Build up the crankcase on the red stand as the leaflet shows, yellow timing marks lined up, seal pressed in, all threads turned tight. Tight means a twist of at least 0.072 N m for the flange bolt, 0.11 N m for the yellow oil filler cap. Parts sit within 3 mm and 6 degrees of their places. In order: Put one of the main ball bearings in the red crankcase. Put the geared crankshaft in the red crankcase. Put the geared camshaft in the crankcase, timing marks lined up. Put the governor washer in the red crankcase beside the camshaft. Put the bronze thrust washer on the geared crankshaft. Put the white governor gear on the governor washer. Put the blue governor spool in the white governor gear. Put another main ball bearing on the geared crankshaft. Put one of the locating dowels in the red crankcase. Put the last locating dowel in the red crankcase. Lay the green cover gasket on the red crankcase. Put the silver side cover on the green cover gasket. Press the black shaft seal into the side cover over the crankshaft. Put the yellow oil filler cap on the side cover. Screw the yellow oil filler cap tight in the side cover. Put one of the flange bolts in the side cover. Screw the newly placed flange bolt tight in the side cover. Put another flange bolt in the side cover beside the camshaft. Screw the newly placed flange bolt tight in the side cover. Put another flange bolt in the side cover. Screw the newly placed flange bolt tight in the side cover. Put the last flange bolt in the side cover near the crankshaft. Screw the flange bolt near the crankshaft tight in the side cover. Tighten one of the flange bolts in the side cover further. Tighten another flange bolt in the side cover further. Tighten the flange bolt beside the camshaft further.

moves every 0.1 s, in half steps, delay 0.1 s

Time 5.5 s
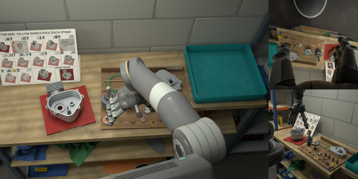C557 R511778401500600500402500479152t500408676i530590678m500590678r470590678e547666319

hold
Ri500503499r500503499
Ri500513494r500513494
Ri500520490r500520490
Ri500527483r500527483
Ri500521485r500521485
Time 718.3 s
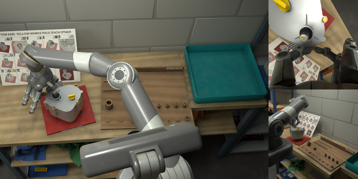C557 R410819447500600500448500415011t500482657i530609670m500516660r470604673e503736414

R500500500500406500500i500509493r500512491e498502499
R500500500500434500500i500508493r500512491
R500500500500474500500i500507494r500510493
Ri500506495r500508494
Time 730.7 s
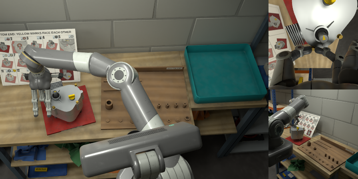C557 R410820447500600500503500400005t500485659i530622660m500513661r470620661e502736414

R500500500500522500500t500501498i500502498m500496497r500503497
R500502500500556500500t500502498i500499500m500494497r500500499
R499500502500582500500i500498501m500495498r500498501e500502500
R499502502500592500500i500499501r500499501
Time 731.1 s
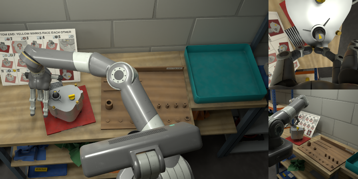C557 R410820447500600500474500404004t500485658i530618663m500513660r470618663e502736414

R501502502500594500500t500503498i500500499m500495497r500500499
R501502502500594500500i500499500m500494497r500499500e499504502
R501502504500592500500i500497502m500493496r500497502
R501502504500564500500t500504498i500492505m500492496r500492505
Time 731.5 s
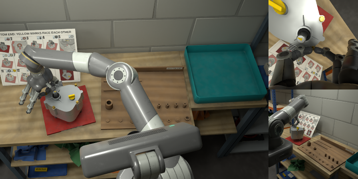C557 R410820447500600500416500445004t500485657i530614665m500513660r470614665e502736414

R501502504500526500500i500492505m500491496r500492505
Ri500492505r500492505
Ri500492505r500492505
Ri500493504m500492496r500493504
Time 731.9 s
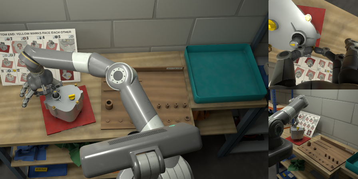C557 R410820447500600500407500464004t500485657i530606671m500513660r470605671e502736414

R503500503500494500500t500502499i500499500m500496498r500499500
R503500503500488500500t500499500i500505497m500501500r500505497
R501500502500460500500t500498500m500502500
R501500502500426500500t500496500m500503500e501504502
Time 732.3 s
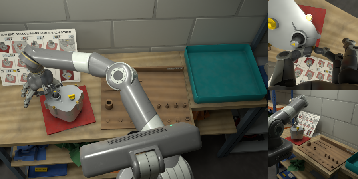C557 R410819447500600500410500456005t500485657i530604671m500514660r470604671e502736414

R502500501500408500500
R502502499500404500500i500502499r500502499
R501500498500404500500i500506496r500506496e502502501
R500500500500404500500
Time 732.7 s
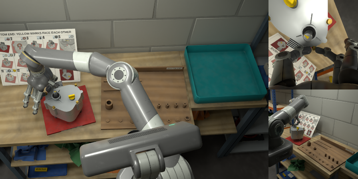C557 R410820447500600500459500409011t500482657i530608670m500516660r470607670e502736414

R501500502500422500500i500510493r500510493
R500500500500462500500i500510492r500511492
Ri500510493r500510493
Ri500507495r500506495
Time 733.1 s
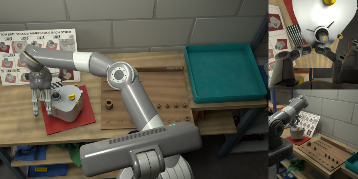C557 R410820447500600500504500400011t500482657i530619662m500516660r470619661e502736414

Ri500504497r500503497
Rt500504501i500502498m500495500r500502498
R501498498500502500500i500501499
R501500498500506500500t500505500m500495500
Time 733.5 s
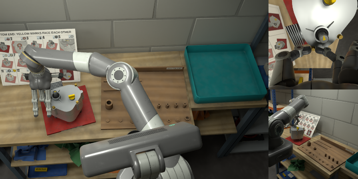C557 R410820447500600500503500400007t500483658i530623658m500514660r470621660e502736414

R500500500500508500500t500501500m500501500
R500500500500526500500t500501498i500501499m500497498e501506502
R500502500500560500500t500502498i500498501m500495497r500499500
R500502500500586500500i500496503r500498502
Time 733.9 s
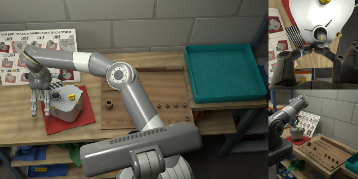C557 R410820447500600500486500401004t500485658i530622659m500512660r470621660e502736414

R499500502500596500500i500497503r500497502e500502500
R499500502500596500500i500499500
R501500502500596500500t500503499i500500499m500495498r500499500
R501500502500586500500t500503498i500497502m500494497r500501499e499502502
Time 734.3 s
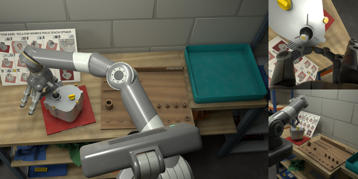C557 R410820447500600500423500436004t500485657i530616664m500512660r470613667e502736414

R501500502500550500500i500492505m500493497r500501499
Rt500504498m500492496r500501499
Ri500492505m500491496r500501500
Ri500492505r500501500
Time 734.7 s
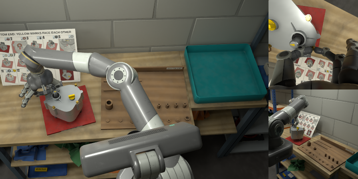C557 R410820447500600500407500463004t500485658i530608669m500513660r470608670e502736414

Rt500503498i500495503m500494497
R501500502500494500500t500501499i500502499m500498499r500499501
R501500502500480500500t500499500i500505497m500501500
R503500503500446500500t500497500i500505497m500503500
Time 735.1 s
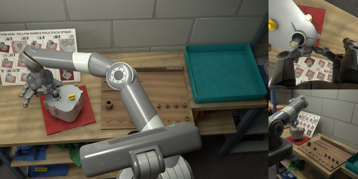C557 R410820447500600500408500460004t500485657i530605671m500513660r470609670e502736414

R501500502500416500500t500496500m500503500
R502500501500406500500e501504502
R501500498500404500500
R501502498500404500500i500506496r500505496
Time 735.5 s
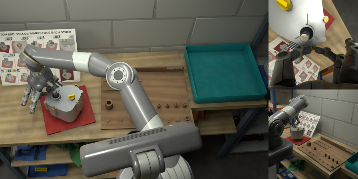C557 R410820447500600500449500414011t500482658i530608669m500516660r470608670e502736414

R500500500500406500500i500511493r500510492e504500499
R500500500500438500500i500512491m500501500r500511492
R500500500500478500500i500509493r500511492
Ri500505496r500507494
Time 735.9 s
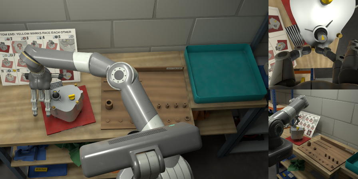C557 R410820447500600500503500400012t500482657i530619662m500516660r470619662e502736414

hold
Rt500502501i500504497m500497500r500503497
R502500501500504500500t500505501m500495500
R500500500500508500500m500495500r500504496
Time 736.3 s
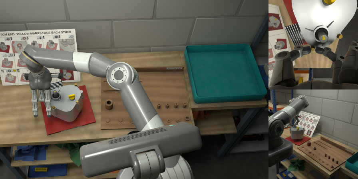C557 R410820447500600500502500400010t500482658i530623658m500515660r470621660e502736414

R500500500500510500500t500505500m500495500
R500500500500512500500t500500499m500499499
R500500500500540500500t500501498i500497502m500495497r500502498
R500502500500572500500t500502498i500493506r500499500e504502501
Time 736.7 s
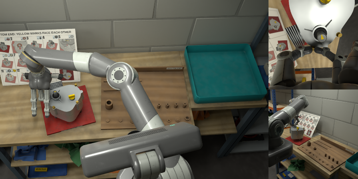C557 R410820447500600500491500400005t500485658i530624657m500513660r470620661e502736414

R500500500500590500500i500493506m500495498r500499501
R499500502500594500500t500503498i500493505m500494497r500499501
R499502502500594500500i500492506r500499501e499504502
R501502502500592500500t500504498i500492505m500493497r500497502
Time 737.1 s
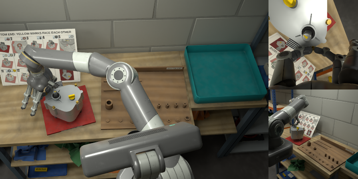C557 R410820447500600500430500428004t500485658i530615664m500512660r470617664e502736414

R501502502500572500500i500492505m500492496r500495503
R501500502500534500500i500492505m500491496r500495503
Rt500505498i500492505r500492505
Ri500492504r500492505
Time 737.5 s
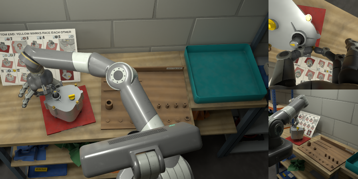C557 R410820447500600500407500464004t500485658i530606670m500512660r470611668e502736414

Ri500491504r500492505
R501502502500496500500t500502499i500498501m500495498r500499501
R501500502500490500500t500499500i500505498m500499500r500505497
R501500502500466500500t500498500m500501500
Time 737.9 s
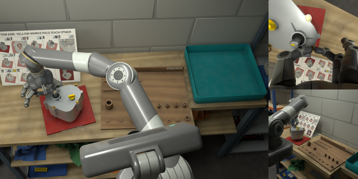C557 R410819447500600500408500462004t500486658i530599674m500513660r470605672e502736414

R501500502500432500500t500497500i500504498m500503500e503506503
R502500501500410500500t500496500m500503500
R502502501500404500500i500503498r500502498
R500500500500404500500i500506496m500502500r500505497e498502499
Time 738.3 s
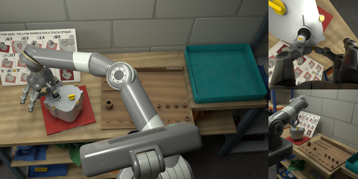C557 R410820447500600500440500420010t500482658i530604672m500515660r470609669e502736414

R501500498500404500500i500511493r500508494
R502500501500416500500i500512492r500510493
R502500501502454501500i500511492r500505496
R500500500i500509493r500508493
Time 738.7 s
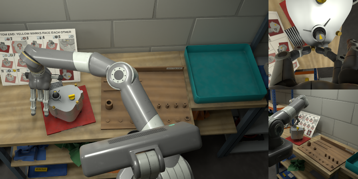C557 R410820447500600500502500400012t500481658i530616664m500517660r470616664e502736414

R500500500500500500500r500505496
Ri500504497r500505496
Ri500502498r500505496
R500498500500504500500t500505500m500495500
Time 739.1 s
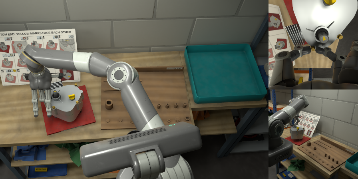C557 R410820447500600500503500400013t500481658i530624657m500517660r470622660e502736414

R498498499500512500500
R499500498500516500500m500495500
R501500498500514500500t500504500m500499500e501504502
R500500500500522500500t500500499m500498499
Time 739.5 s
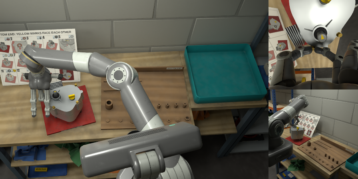C557 R410820447500600500495500400005t500485658i530620661m500513661r470624657e502736414

R500502500500554500500t500501498i500503497m500495497r500498502
R500502500500582500500t500501498i500500499r500495504e499504502
R500500500500592500500t500502499i500499501m500495498r500494505
R501500502500594500500t500503499i500499501m500495498r500494505
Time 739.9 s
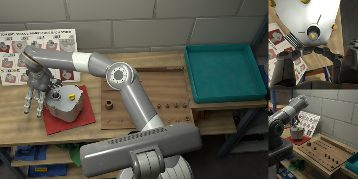C557 R410820447500600500450500413004t500485657i530617663m500512660r470621660e502736414

R501500502500596500500t500504498i500498501m500494497r500492506e500502500
R501500502500584500500i500496503m500493497r500492506
R501502502500546500500t500505497i500496503m500492496r500492506
Ri500492505m500491495r500492505
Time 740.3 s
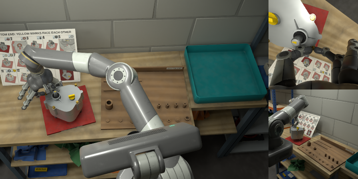C557 R410820447500600500408500461004t500485657i530614666m500512660r470612667e502736414

Ri500494504
Ri500494504r500496502
R501500502t500503498i500497502m500494497
R501498502500492500500t500501500i500501499m500498500r500502499
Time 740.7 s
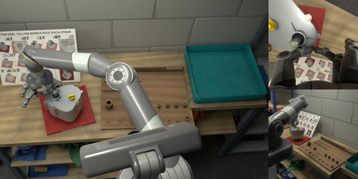C557 R410820447500600500407500463004t500485657i530607671m500512660r470605672e502736414

R501498502500476500500t500499500i500503498m500501500
R502496501500444500500t500497500m500503500
R502498501500416500500t500496500m500503499e505504504
R501498498500404500500
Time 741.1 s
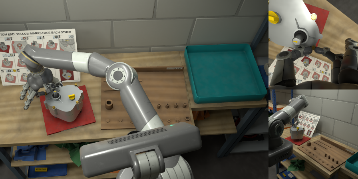C557 R410819447500600500423500437007t500484658i530609669m500515661r470607670e502736414

R500500500500402500500i500506496m500502500r500507496
R500498500500404500500i500510492r500512492
R502500501500418500500i500510492r500512491e501502502
R500500500500454500500i500509493
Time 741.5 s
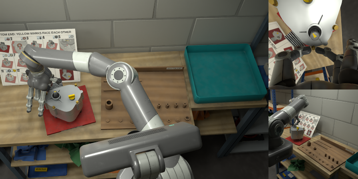C557 R410819447500600500485500401011t500482657i530616664m500516660r470616664e502736414

Ri500506495r500505496
Ri500504497r500505496
Rr500505496
R502500501500500500500t500505501i500501499m500495500r500504496
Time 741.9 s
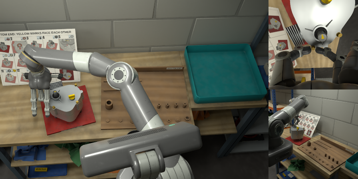C557 R410819447500600500498500400012t500482657i530625657m500517660r470621660e502736414

hold
R501502498m500495500
Rt500504500m500498500
R500500500500498500500t500501499m500498499
